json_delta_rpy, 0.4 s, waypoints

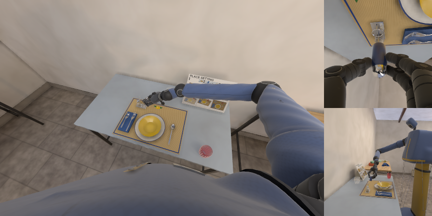R 717 175 172, 33 69 -65, -90 43 0, 25, tips 0 -24 176, 15 25 178, -15 23 178. Base. Head 4 55. Camera 130 1 911, 56 4 -82, 7 -100 0

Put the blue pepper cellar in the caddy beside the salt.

{"arm": {"position": {"x": 26.7, "y": 38.7, "z": -55.4}, "rotation": {"roll": 0.6, "pitch": -0.4, "yaw": -0.5}, "grip": 0.07, "thumb": {"thumb_x": 0.0, "thumb_y": 7.7, "thumb_z": -2.6}, "index": {"index_x": 0.0, "index_y": -7.9, "index_z": -2.5}, "middle": {"middle_x": 0.0, "middle_y": -6.1, "middle_z": -1.8}}, "base": {"forward": 0.1, "left": 0.0, "turn_left": 0.0}, "head": {"pan": -0.1, "tilt": 0.0}}
